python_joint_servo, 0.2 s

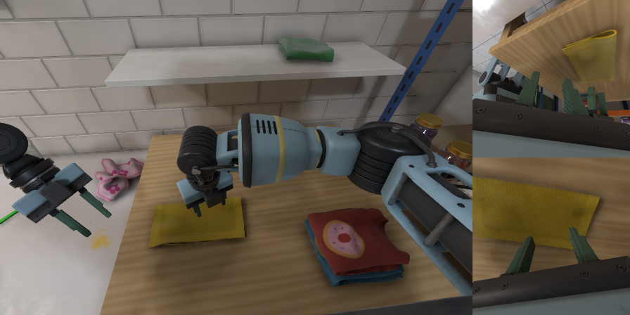R joints 99 9 -91 93 -105 88 62, 447 29 933, 9 -1 -100, 38 -92 4, 56. L joints 106 65 -97 105 122 -78 83, 399 269 985, -29 -49 -82, 77 -63 10, 38. Torso joints 470. Base. Head -6 45. Camera 152 -8 1393, 71 -7 -70, -10 -99 0
right.servo_j([1.720, 0.150, -1.585, 1.620, -1.828, 1.539, 1.080])
right.gripper.move(0.056)
left.servo_j([1.854, 1.138, -1.690, 1.827, 2.128, -1.366, 1.444])
left.gripper.move(0.038)
torso.move(0.470)
base.move(0.000, 0.000, 0.000)
head.move(-0.101, 0.779)

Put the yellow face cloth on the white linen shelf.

right.servo_j([1.703, 0.108, -1.573, 1.547, -1.817, 1.547, 1.163])
right.gripper.move(0.060)
left.servo_j([1.873, 1.100, -1.691, 1.805, 2.101, -1.435, 1.420])
